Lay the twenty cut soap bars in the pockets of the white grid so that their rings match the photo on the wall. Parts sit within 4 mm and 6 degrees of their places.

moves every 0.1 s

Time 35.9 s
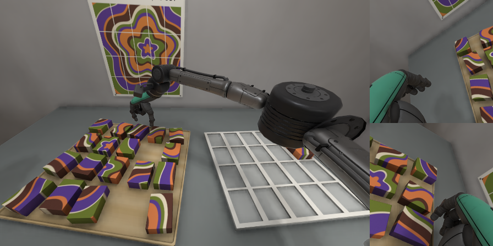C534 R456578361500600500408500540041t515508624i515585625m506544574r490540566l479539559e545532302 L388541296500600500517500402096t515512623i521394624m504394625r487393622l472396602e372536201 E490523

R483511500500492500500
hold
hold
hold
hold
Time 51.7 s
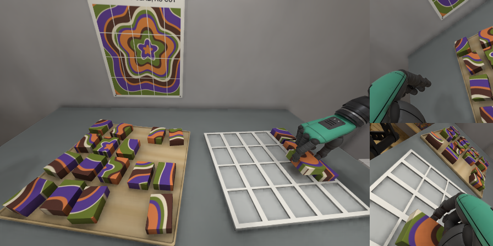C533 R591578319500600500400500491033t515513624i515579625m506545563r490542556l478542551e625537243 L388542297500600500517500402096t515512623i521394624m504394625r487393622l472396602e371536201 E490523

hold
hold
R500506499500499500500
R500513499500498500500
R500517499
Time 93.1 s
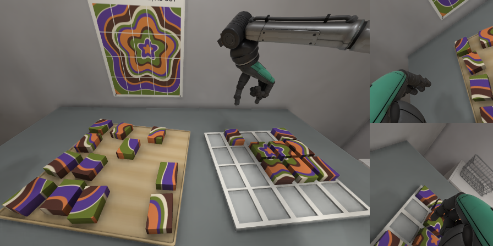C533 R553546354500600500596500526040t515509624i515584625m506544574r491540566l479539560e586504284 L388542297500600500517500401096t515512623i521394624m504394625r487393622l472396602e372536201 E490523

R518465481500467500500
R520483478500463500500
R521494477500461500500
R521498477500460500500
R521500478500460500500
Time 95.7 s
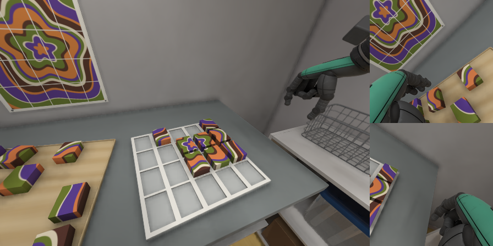C534 R575542330500600500482500598040t515509624i515584625m506544574r491540566l479539560e624536247 L388541296500600500517500401096t515512623i521394624m504394625r487393622l472396602e371536201 E490523

B501471453
B501481470
B500491487
hold
hold
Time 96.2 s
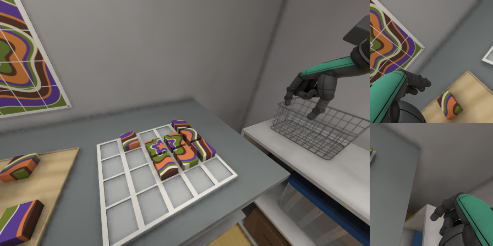C534 R575542330499600500482500598040t515509624i515584625m506544574r491540566l479539560e624536247 L388541296500600500517500402096t515512623i521394624m504394625r487393622l472396602e371536202 E490523

hold
hold
hold
hold
hold
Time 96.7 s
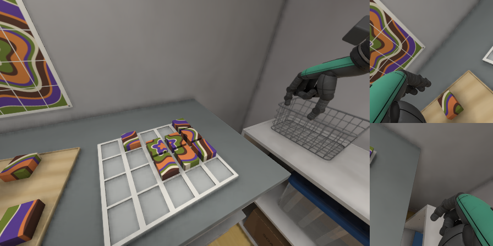C534 R575542330500600500482500598040t515509624i515584625m506544574r491540566l479539560e624536247 L388541296500600500517500402096t515512623i521394624m504394625r487393622l472396602e371536201 E490523

hold
E508501
E532503
E565506
E595509
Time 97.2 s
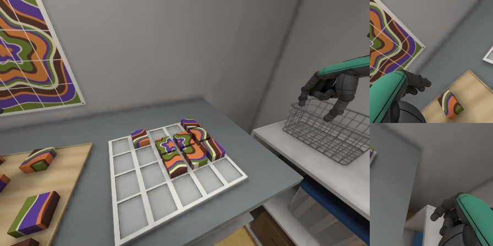C534 R585541322500600500492500600040t515509624i515584625m506544574r491540566l479539560e626536235 L395541306500600500508500400096t515512623i521394624m504394625r487393622l472396602e370536213 E496523

E610510
E605509
E579507
hold
hold
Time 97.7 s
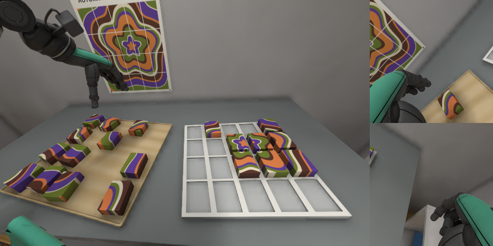C536 R619540273500600500537500593040t515509624i515584625m506544574r491540566l479539560e617535177 L443540344500600500463500407096t515512623i521394624m504394625r487393622l472396602e378535272 E523526

hold
hold
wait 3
Lm500501500
Li498500500m500515500r500508501l500501501
Li496500500m500547485r500538496l502520507
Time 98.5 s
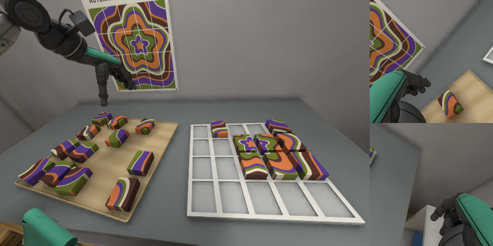C536 R620540270500600500539500592040t515509624i515584625m506544574r491540566l479539560e616535174 L445540345500600500460500408096t515512623i520394624m504404625r487399622l472397603e379535275 E524526

Li495500500m501555465r502563471l505552498
Lm502542453r502554450l507562471
Li498500500m502518464r502526451l505541452
Lr501505473l502513464
Ll500499485
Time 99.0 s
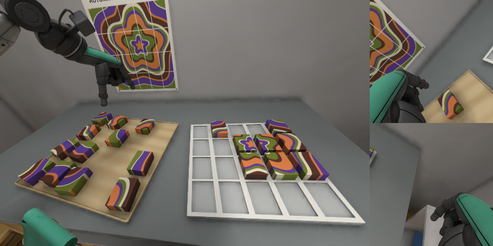C536 R620540270500600500539500592040t515509624i515584625m506544574r491540566l479539560e616535174 L445540345500600500460500408072t515512623i516395624m506457575r490460568l478461564e379535275 E524526

Lr501500498l501500498
L500501501500502500500t500495501i500505501r500499498l501500496
L500503503500506500500t500489501i500511501
L500507506500512500500t500488501i500511501r500500499l500500497
L500510510500517500500t500487500i500512500
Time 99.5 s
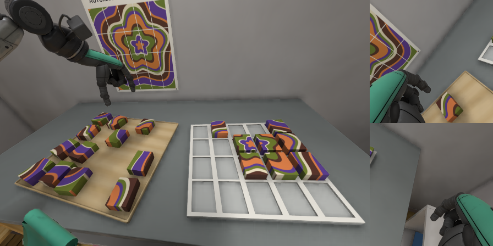C536 R620540270500600500539500592040t515509624i515584625m506544574r491540566l479539560e615535174 L445542347500600500450500413054t515501624i516406625m506457575r490460566l479461560e379535275 E524526

L500513512500521500500t500495501i500506501
L500515515500526500500t500485500i500517500m500500497r500500498l500500498
L500517517500531499500t500497500i500503500m500499500r499500500l500499500
L500520520500535499500t500489499i500510499m500500499r500500499l500500499
L500522521500538500500t500504500i500494500m500500501r500500501l500500501
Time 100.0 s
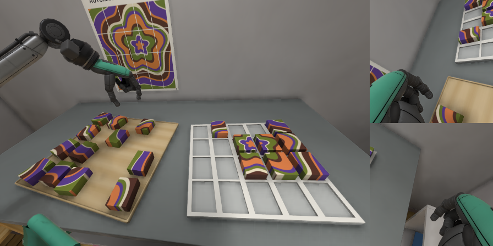C536 R620540270500600500539500592040t515509624i515584625m506544574r491540566l479539560e616535174 L446551356500600499414500449035t515488624i515420625m506456573r490460565l478461559e381535279 E524526

L500523522500539500500m500500501
L501526522500539500500r500500501
L501532522501539499500
L500537519501535499500e527498530
L499540516501529500500
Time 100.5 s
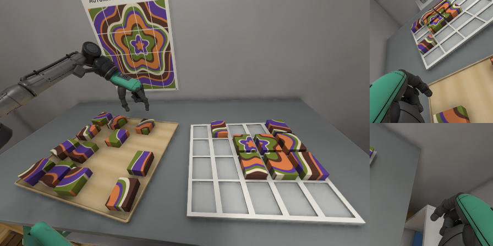C536 R620540270500600500539500592040t515509624i515584625m506544574r491540566l479539560e615535174 L446567366501600499401501512044t515494625i515413626m506456574r490460566l478461560e393533294 E524526

L499536511501520500500
L500531506500512500500
L500520503500506500500
hold
hold
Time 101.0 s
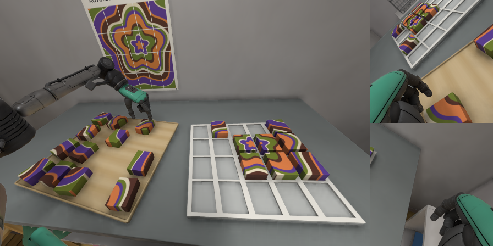C536 R620540270500600500539500592040t515509624i515584625m506544574r491540566l479539560e616535174 L446578368501600499404501528044t515494625i515413626m506456574r490460566l478461560e400535300 E524526

hold
hold
L501505500
L502510501
L503513501
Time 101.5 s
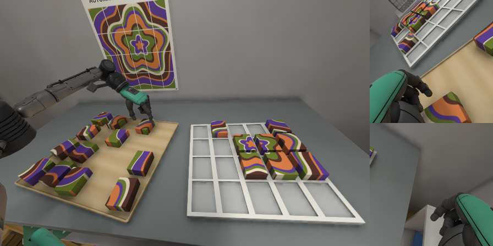C536 R620540270500600500539500592040t515509624i515584625m506544574r491540566l479539560e616535174 L447581369500600499404500527044t515494625i515413626m506456574r490460566l478461560e400536300 E524526

L503512501
L502512500
L501511500
L500509500
L500507500
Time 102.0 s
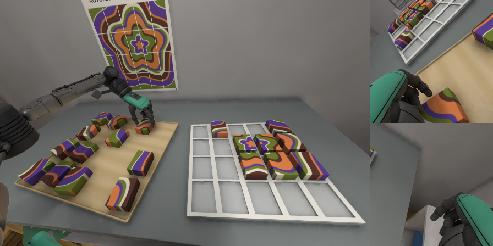C536 R620540270500600500539500592040t515509624i515584625m506544574r491540566l479539560e616535174 L447586369500600499404500527044t515494625i515413626m506456574r490460566l478461560e400538300 E524526

L500505500
L500504500
hold
hold
hold
Lt500496500i500505500
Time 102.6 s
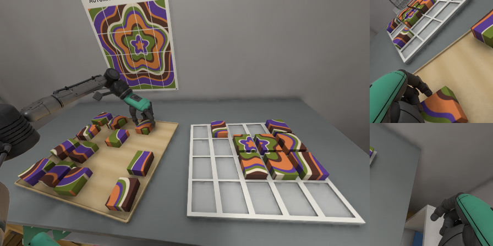C536 R620540270500600500539500592040t515509624i515584625m506544574r491540566l479539560e616535174 L447588369500600500404500527044t515494625i515413626m506456574r490460566l478461560e400538300 E524526

Lt500491500i500509500
Lt500498500i500502500m500500499
Lt500493499i500507499m500500498r500500498l501500498
Lt500489499i500512499m500500497r500500497
Lt501486498i501514498m500500497l501500497
L500495500t501485498i501515498m500500497r500500497
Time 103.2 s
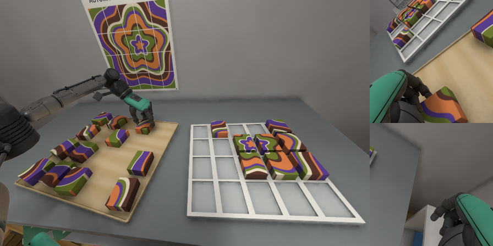C536 R620540270500600500539500592040t515509624i515584625m506544574r491540566l479539560e616535174 L447588369500600500404500527033t515487624i515421625m506456572r490460563l479461558e400538300 E524526

L500488500t501484498m500500497r500500497l501500497
L502479500i501515498m500500497
L504470499m500500497r500500497l500500498
L515468497500499500500m500500497l500500498e503488502
L532471494500498500500
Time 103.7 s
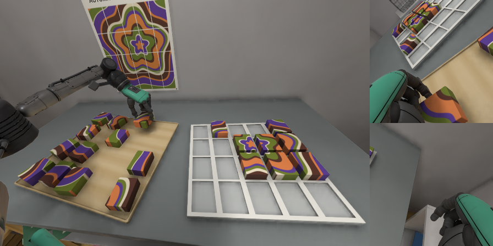C536 R620540270500600500539500592040t515509624i515584625m506544574r491540566l479539560e616535174 L450577369500600500404501527033t515487624i515421625m506456567r490460559l479461554e401535301 E524526

L550480491500497500500t501485498m500500497r500499498l500499498
L561489489500496501500
L567495489500496500500
L569497489500496500500t500486498i502514498m500499498r499499499l500499499e521494512
L569499488500496499500e525493514
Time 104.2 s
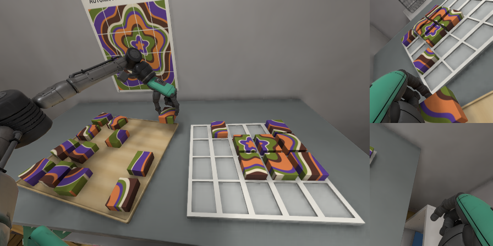C536 R620541270500600500539500592040t515509624i515584625m506544574r491540566l479539560e616535174 L480572364500600499402500521033t515487624i515421625m506456564r490459557l479460552e408533305 E524526

L570499488501495500500e528495514
L570500488501495500500r500498499l500499499e532496514
L569499488501496499500e538495515
L569499488500496499500e541493512
L569501488500495499500
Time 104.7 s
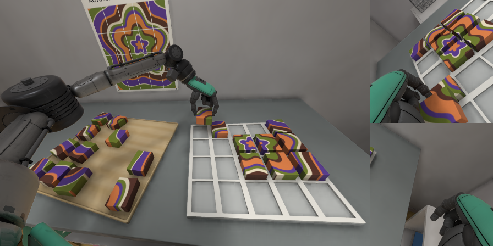C536 R620540270500600500539500592040t515509624i515584625m506544574r491540566l479539560e615535174 L515572357500600499401500514034t515487624i515421625m506455562r490457556l478458551e426530312 E524526

L564504489501495500500
L557507491501496500500
L544510494e535501503
L531512496500498499500e524502501
L517510498
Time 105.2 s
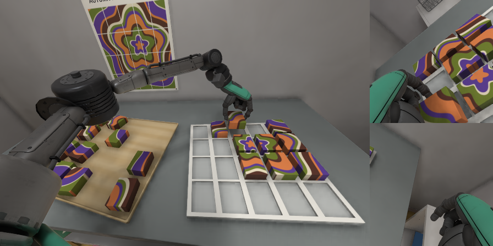C536 R620541270500600500539500592040t515509624i515584625m506544574r491540566l479539560e615535174 L541576353499600500400499508034t515487624i515421625m506455562r490457556l478458551e445530315 E524526

L507505499
hold
hold
hold
L501505501500499500500
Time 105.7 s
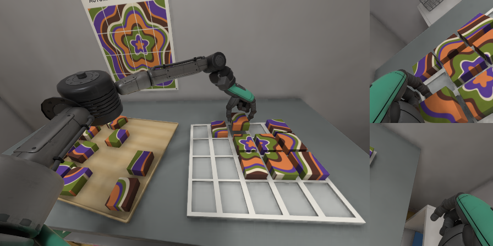C536 R620540270500600500539500592040t515509624i515584625m506544574r491540566l479539560e616535174 L543577352500600500400500507034t515487624i515421625m506455562r490457556l478458551e446530315 E524526

L502511501500498500500
L502516501
L501516500
L500514500
L499512500
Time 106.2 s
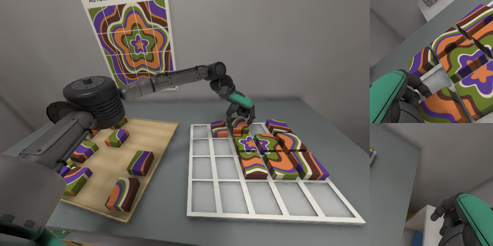C536 R620540270500600500539500592040t515509624i515584625m506544574r491540566l479539560e615535174 L544584353500600500400500505034t515487624i515421625m506455562r490457556l478458551e447533315 E524526

L499508500t502485498
L500505500
L500502499
L500501499
hold
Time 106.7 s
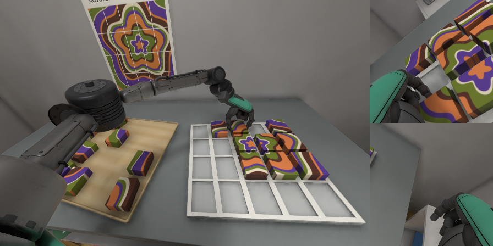C536 R620540270500600500539500592040t515509624i515584625m506544574r491540566l479539560e616535174 L544587353500600500400500505034t516487624i515421625m506455562r490457556l478458551e447535316 E524526

hold
Lt500493499i500507499
Lt499500500i500500501
Lt500501500i500499500
Lt500501500i500499500
Lt500502500i500498500
hold
Lt500502500
Lt501502500
L500495500
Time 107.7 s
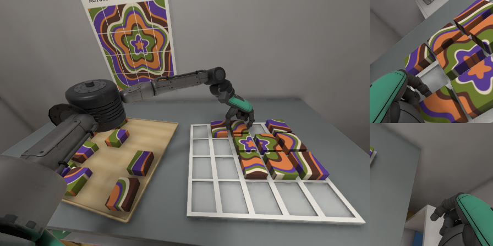C536 R620540270500600500539500592040t515509624i515584625m506544574r491540566l479539560e615535174 L544587353500600500400500505039t515490624i515417626m506455562r490457556l478458551e447535315 E524526

L500487500
L495478501500497500500m500500501r500500501l500500501e494486499
L487473503500493500500t499499500i500499500m500501506r500503503l500502504
L474475505500485500500r500502506l500501503
L460483507500477500500m500500506r500501504l501502505
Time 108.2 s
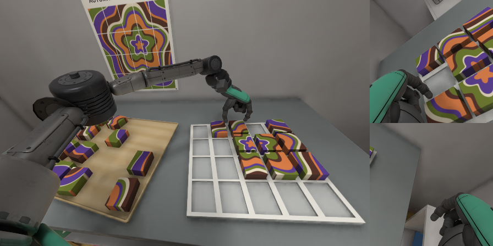C536 R620540270500600500539500592040t515509624i515584625m506544574r491540566l479539560e615535174 L539577354500600500400500495039t515490624i515417626m506456567r490459559l478460554e441529315 E524526

L448490510500470500500m500500506r500500503l501500503e446482489
L440494512500465500500m500500505r500500502l500500503e445481484
L437497513500463500500m500500504r500500502l500500502
L437499512500462500500m500500502r500500502
L437500513499462501500r500500502l501500501
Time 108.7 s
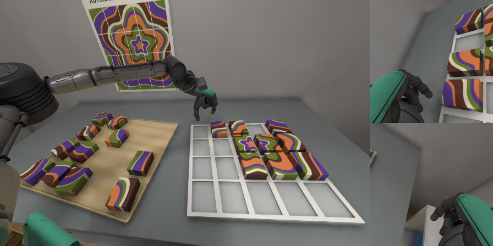C536 R620540270500600500539500592040t515509624i515584625m506544574r491540566l479539560e616535174 L509575360501600500420501440039t515490624i515417626m506456574r490459563l478460558e414522307 E524526

L437500513499462501500r500500502l501500501
L436500514500462501500e468501479
L436500514500461501500r500500501
L436499514500461501500l500501501
L436500513499462501500
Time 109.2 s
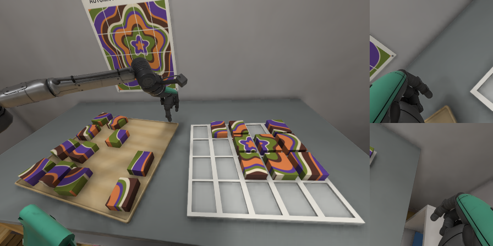C536 R620541270500600500539500592040t515509624i515584625m506544574r491540566l479539560e616535174 L477575367501600500475500403039t515490624i515417626m506456574r490459565l479461559e397525297 E524526

L435500514499462501500
L435500514500462502500e490504490
L435500514500461502500e492501492
L435499514500461501500
L435500514499461501500
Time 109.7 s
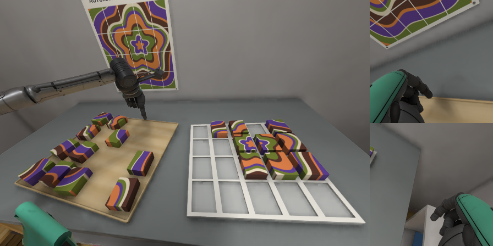C536 R620540270500600500539500592040t515509624i515584625m506544574r491540566l479539560e615535174 L445575374501600501540500408039t515490624i515417626m506456574r490459566l479461560e391527291 E524526

L435502514499462501500
L439504513499464502500
L446506511499468502500
L457509509499474501500
L469512507500481501500e507499506
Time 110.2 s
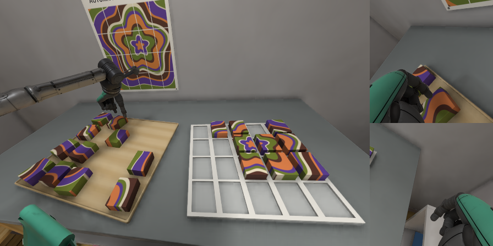C536 R620540270500600500539500592040t515509624i515584625m506544574r491540566l479539560e616535174 L416577380501600500584499445039t515490624i515417626m506456574r490459566l479461560e392529292 E524526

L481511504500489501500e505498504
L492505502500495501500
hold
hold
hold
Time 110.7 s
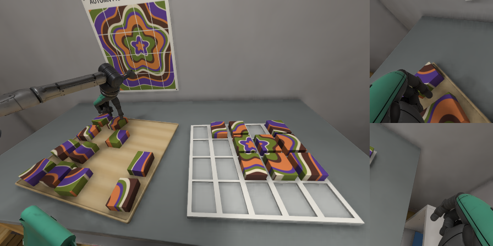C536 R620541271500600500539500592040t515509624i515584625m506544574r491540566l479539560e616535174 L411581381500600500589500454039t515490624i515417626m506456574r490459566l479461560e393529293 E524526

hold
hold
L501500500
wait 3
L498506498500499500500t500504500i500496500
L497511497500497500500
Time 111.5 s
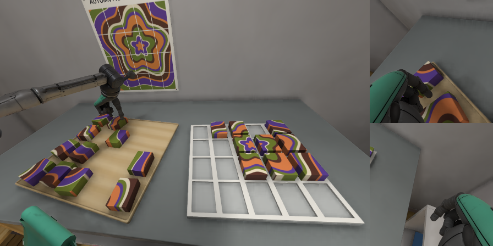C536 R620541271500600500539500592040t515509624i515584625m506544574r491540566l479539560e615535174 L411582381500600500589500455041t515492624i515415626m506456574r490459566l479461560e393529293 E524526

L497514497500497500500t500503500
L498513498
L498511499500499500500
L499508499
L500504500
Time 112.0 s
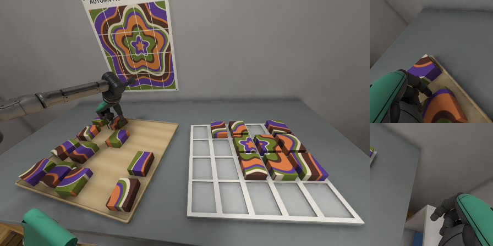C536 R620541271500600500539500592040t515509624i515584625m506544574r491540566l479539560e616535174 L410588380500600500590500457044t515493624i515413626m506456574r490459566l479461560e393530293 E524526

hold
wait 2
Lt500494500i500504500
Li500510500
hold
Lt500496500i500504500
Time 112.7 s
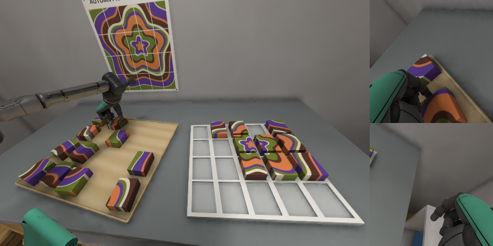C536 R620541271500600500539500592040t515509624i515584625m506544574r491540566l479539560e616535174 L410588380500600500590500457036t515489624i515420626m506456574r490459566l479461560e393531293 E524526

Lt500499500
Lt501493500i501507499m500500498r500500499l500500499
Lt501488499i501513498m500500497r500500497l501500497
Lt501486499i501514498m500500497
L500496500t500484498i501515498m500500497r500500497l501499497
L500489500m500500497r500500497l501499497
L502479500m500500497
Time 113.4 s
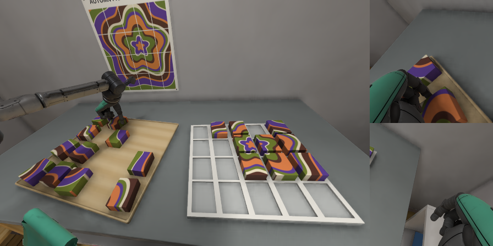C536 R620541271500600500539500592040t515509624i515584625m506544574r491540566l479539560e616535174 L410586380500600500590500457033t515487624i515421625m506456570r490459562l479460556e393530293 E524526

L503471499t501485498m500500497r500500497l500500498
L514468496500499500500
L530471492500497500500m500500497r500499497l500500498e510487506
L547479487500496500500e517483512
L558487484500495500500t501486498m500500497l500499498
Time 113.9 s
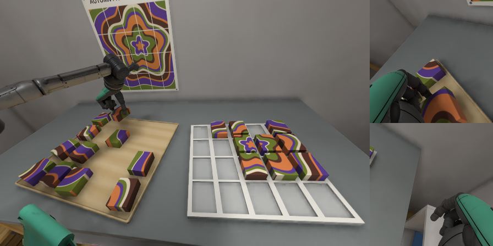C536 R620541271500600500539500592040t515509624i515584625m506544574r491540566l479539560e616535174 L421573377500600500592500460033t515487624i515421625m506456565r490459558l479460553e396525296 E524526

L563494481499494500500m500499498r499499498
L566497480499494500500
L566499478499494500500e535489520
L566499477500494500500t501487499i502514498m500500499r500499499l500499499e538489519
L566499475500494500500e541486516
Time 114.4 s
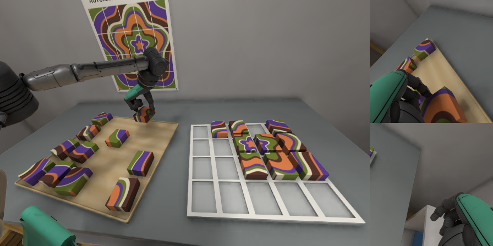C536 R620540270500600500539500592040t515509624i515584625m506544574r491540566l479539560e616535174 L454571367500600500595500470034t515487624i515421625m506455563r490458556l478459551e412519305 E524526

L565500474500494499500i501514498e547479513
L564500473499494499500e549478509
L563498472499494499500e554478506
L562500470499494500500e554484503
L562499469500494500500e555484498
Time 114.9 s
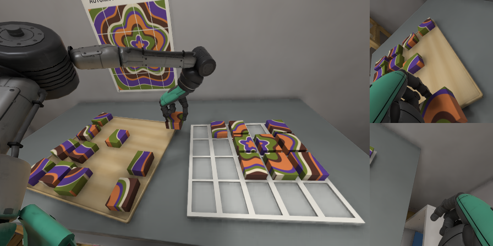C536 R620541270500600500539500592040t515509624i515584625m506544574r491540566l479539560e616535174 L486571353500600500598500480034t515487624i515422625m506455563r490457555l478458551e437509309 E524526

L561499468500494500500e557486494
L560500467500494499500e557488490
L555503469500494499500
L548506473500495499500
L537510479
